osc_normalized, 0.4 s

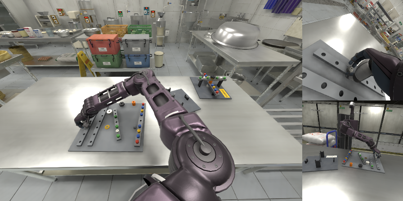R 582 -87 33, 3 3 -100, 85 52 4, 23, tips 12 22 104, 20 58 105, 5 58 105, -8 34 55, -18 33 50. Base. Head -52 44. Camera 102 -67 539, 44 -57 -70, -79 -61 0

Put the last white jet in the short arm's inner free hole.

[0.000, 0.000, 0.000, 0.000, 0.000, 0.000, 0.67, 0.000, 0.050, -0.002, -0.001, -0.041, -0.001, 0.000, -0.036, 0.000, 0.000, 0.000, 0.000, 0.000, 0.000, 0.000, 0.000, 0.000, 0.000, 0.000, 0.000]
